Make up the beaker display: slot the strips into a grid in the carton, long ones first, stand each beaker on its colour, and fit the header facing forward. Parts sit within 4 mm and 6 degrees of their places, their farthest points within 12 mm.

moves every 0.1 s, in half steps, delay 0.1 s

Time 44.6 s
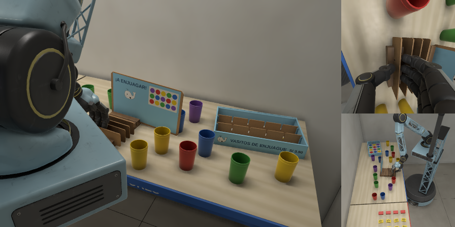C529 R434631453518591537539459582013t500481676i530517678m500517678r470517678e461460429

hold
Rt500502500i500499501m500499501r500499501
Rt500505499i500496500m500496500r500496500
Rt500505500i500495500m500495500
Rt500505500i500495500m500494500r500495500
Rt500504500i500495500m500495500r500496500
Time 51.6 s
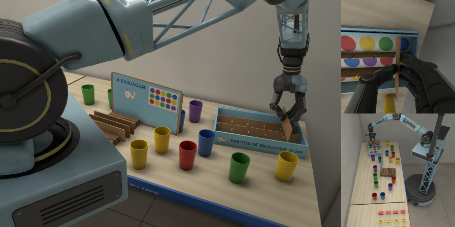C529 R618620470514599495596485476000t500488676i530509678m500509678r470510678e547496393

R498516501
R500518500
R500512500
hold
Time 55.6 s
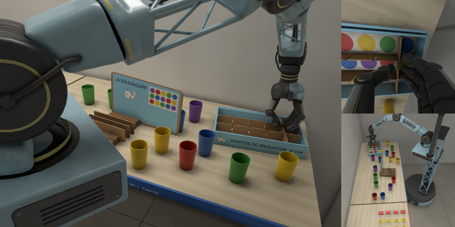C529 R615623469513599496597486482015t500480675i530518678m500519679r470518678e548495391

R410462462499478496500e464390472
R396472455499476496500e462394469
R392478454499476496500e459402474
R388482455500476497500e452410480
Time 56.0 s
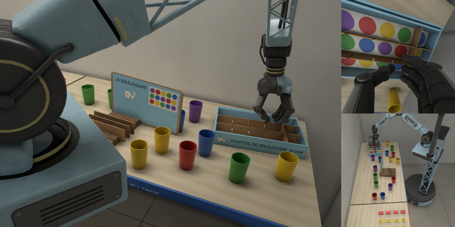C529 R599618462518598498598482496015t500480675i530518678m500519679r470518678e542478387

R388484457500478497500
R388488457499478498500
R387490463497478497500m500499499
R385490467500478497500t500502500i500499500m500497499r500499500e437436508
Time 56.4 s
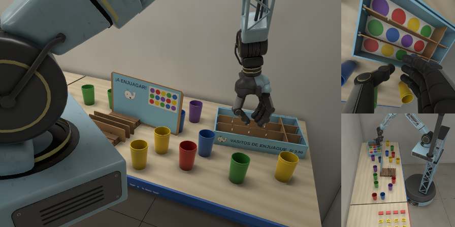C529 R576615453521598501597479512015t500480675i530518678m500518678r470518678e532461384

R384492471500478497500t500500501i500500501m500499500r500500501e427440515
R383492471500478497500t500501500i500499500m500499500r500499500
R383496474500478497500t500500501i500501500m500501500r500500501
R381496478500478497500i500500499r500500499
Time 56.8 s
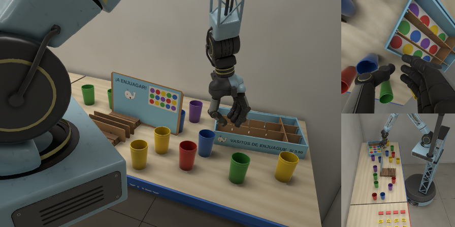C529 R550613447524597506593475528013t500480676i530517678m500517678r470518678e513446388

R380498482500478497500i500501500r500500499
R381498484502478496500r500500499e428468523
R382500485502476496500e431474520
R382500485502476496500e434478520
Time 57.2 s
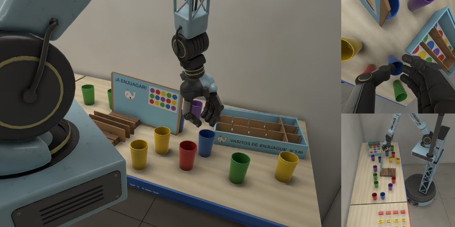C529 R529612444525596511587472540014t500480676i530518678m500518678r470517677e501440392

R382502491502478496500
R380502495502478496500
R381502497502478496500
R382500501503476497500
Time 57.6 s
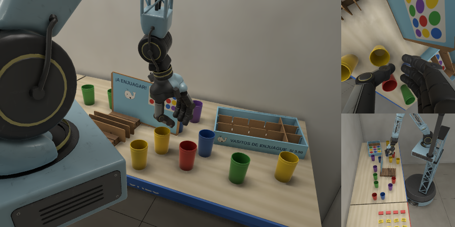C529 R506612442527595516579469553014t500480676i530518678m500518678r470517677e489437395

R381500507503476497500
R382500514503476497500
R383500518503478497500i500499500
R382498524503478497500
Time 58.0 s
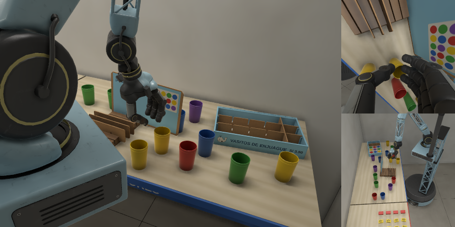C529 R479612445526594524567465566014t500480676i530518678m500518678r470517677e480437401

R386498531503478497500
R388498540504476499500e456512531
R390502543504476499500e461518534
R392508542504474499500
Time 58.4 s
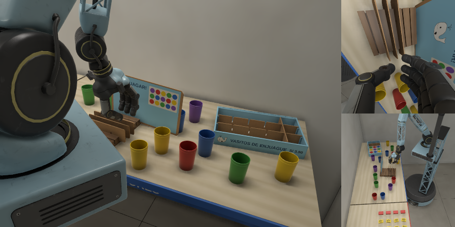C529 R459612451524593529556463574014t500480676i530517678m500518678r470517677e472438406

R399522541504474499500
R411538537506474498500
R439548524504480499500
R470548511503486500500
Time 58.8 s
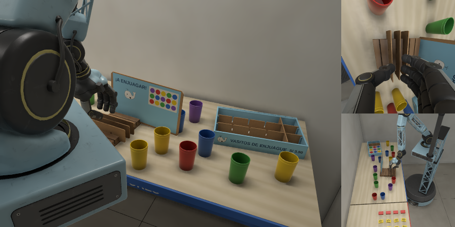C529 R438619459519591536541459582014t500480676i530517678m500518678r470517677e464448418

R493534504
R502518499
hold
hold
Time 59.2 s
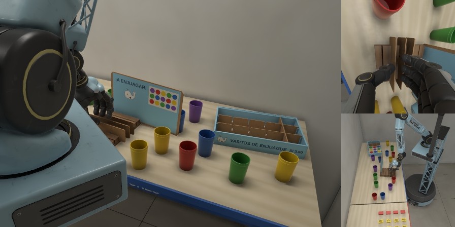C529 R437623460518591537539459583014t500480676i530517678m500518678r470517677e465452423

hold
hold
hold
R500510500
R500522500
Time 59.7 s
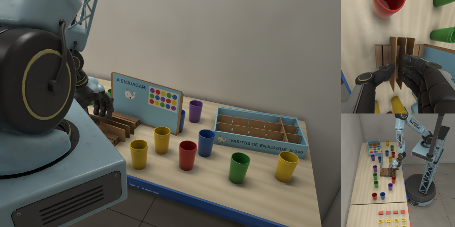C529 R437623460518591537539459583014t500480676i530517678m500518678r470517677e465452423

R500530500
R501528502
R500526500
R500522500
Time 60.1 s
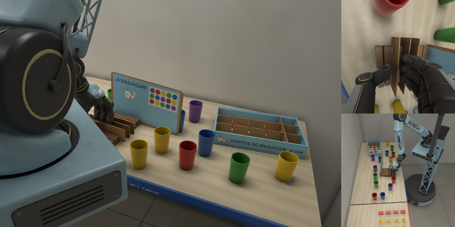C529 R437629460518591537539459583014t500480676i530517678m500518678r470517677e467459428

hold
Rr500500501
R501502502m500500501
Rt500503500i500499501
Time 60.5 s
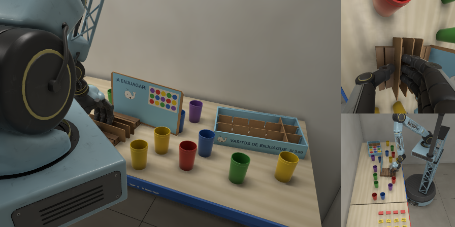C529 R437631460518591537539459582013t500480676i530516678m500517677r470517678e467460429

Rt500506499i500496500m500496500r500497500
Ri500496500m500495500r500496500
Rt500506500i500495500m500495500r500496500
Rt500505500i500495500m500495500r500496500
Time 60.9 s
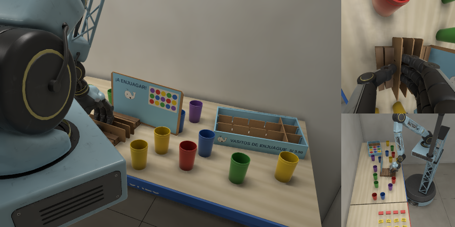C529 R437631460518591537539459582003t500485676i530512678m500512678r470513678e467461429

Rt500499500i500495500m500495500r500496500
Ri500499500m500500499r500495500
Rt500505498i500499499m500499499r500500499
Rt500510497i500497499m500498499r500499499
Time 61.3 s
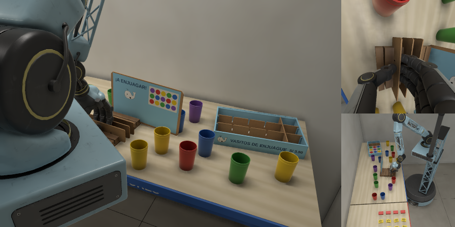C529 R437631460518591537539459583002t500485676i530510678m500511678r470510678e467460429

Rt500514495i500495498m500494498r500498498
Ri500494498r500495498
Ri500494497m500493497
hold
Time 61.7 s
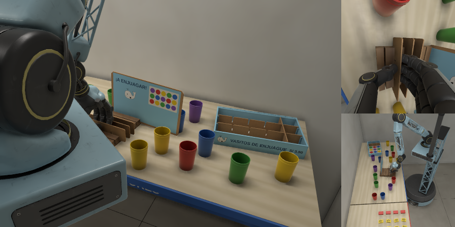C529 R437631460518591537539459583000t500488676i530510678m500510678r470511678e467460429

hold
hold
hold
hold
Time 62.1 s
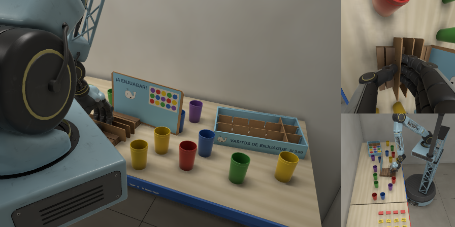C529 R437631460518591537539459583000t500488676i530510678m500510678r470511677e467460429

hold
hold
hold
hold
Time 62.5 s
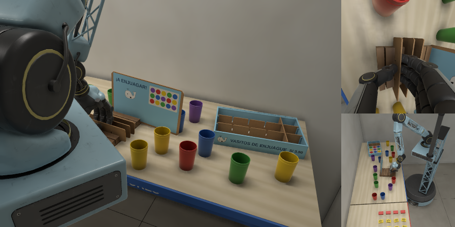C529 R437631460518591537539459583000t500488676i530510678m500510678r470511678e467460429

hold
hold
R502486499
R502474499
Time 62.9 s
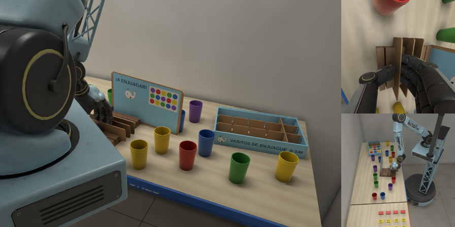C529 R437631460518591537539459583000t500488676i530510678m500510678r470511678e467460428

R499464498
R500462500
R501454502
R507446496499502498500e492448452
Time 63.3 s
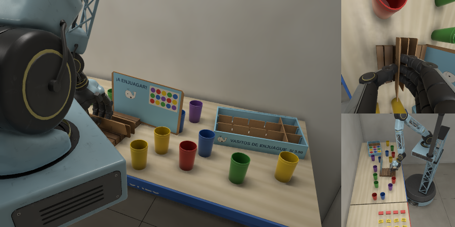C529 R437623460518591537539459583000t500488676i530509677m500510677r470510677e465452422

R524432485500506500500e498432434
R548424476498512501500e503424418
R572434465497518503500
R588456456496522501500
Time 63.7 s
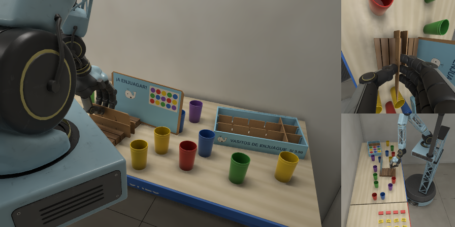C529 R444611457519591535543460580000t500488676i530509677m500510677r470510677e465441412

R599478453494524502500
R602490451494524502500
R604496454497526503500
R607500457497526503500
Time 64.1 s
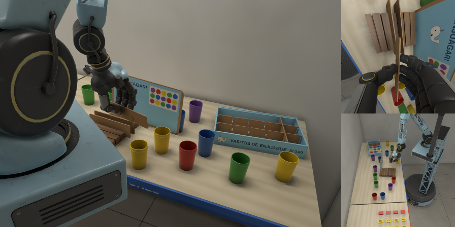C529 R466606446523593528558463572000t500488676i530509677m500510677r470510677e472432397

R610500467497526503500
R611500474495526504500
R613498480495526504500
R614498487495526504500e529498479
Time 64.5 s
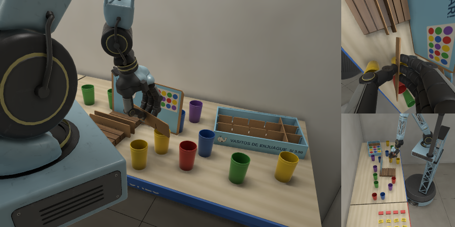C529 R488606440525594522572467561000t500488676i530509677m500510677r470510677e480431391

R615496492497526503500e529502484
R615496499497526503500e526504491
R615496504497526503500i500496499e531508493
R614496510497524503500e548514489
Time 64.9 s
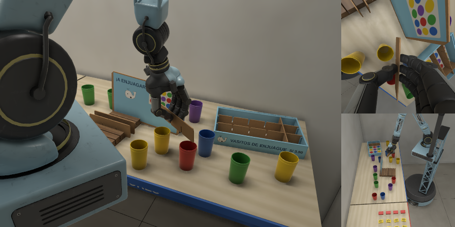C529 R508606439525595516581470550000t500488676i530509677m500510677r470510677e484431389

R615496514497524503500
R615496517498526504500
R613498521498526504500
R613500524500526503500
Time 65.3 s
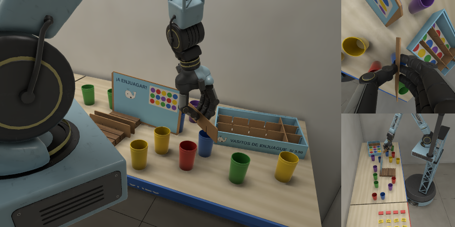C529 R534605443525596509590474534000t500488676i530509678m500510677r470510677e502436384

R611502531500524503500
R610504537500524503500e572546493
R609506542501524504500e570552500
R608508544501526504500e565556507
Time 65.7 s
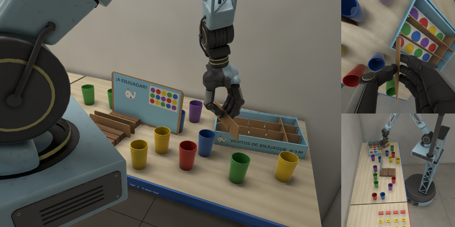C529 R556606450523597504596477518000t500488676i530509678m500510677r470510677e517446382

R605510549501526504500e561560512
R603512550500526503500e557566516
R601512554500524503500e553570521
R600512555500524503500e550574524
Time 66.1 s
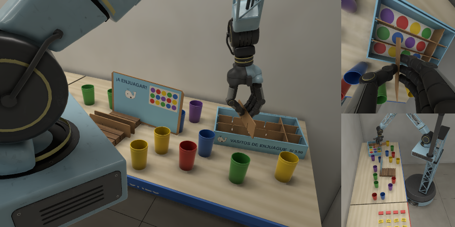C529 R574608458520598500598480502000t500488676i530509678m500510677r470510677e527455384

R601516557503524503500e547578529
R597520555503524503500e542584533
R587524550503522503500e537584532
R573526541501518502500
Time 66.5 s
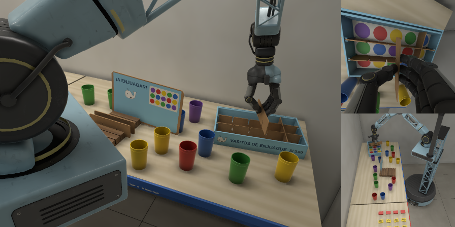C529 R594611469516599497598484486000t500488676i530509678m500510677r470510677e537472389

R546530525502510499500
R520530512
R504520502
R500508500502500499500
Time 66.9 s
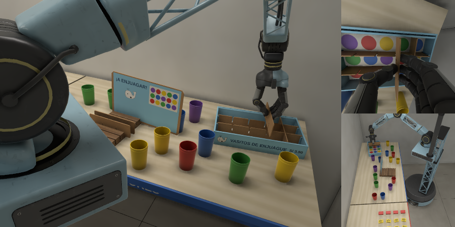C529 R602617474515599496597484479000t500488676i530509678m500510677r470510677e542485394

hold
hold
hold
R500504500499502498500
R500512500499506498500
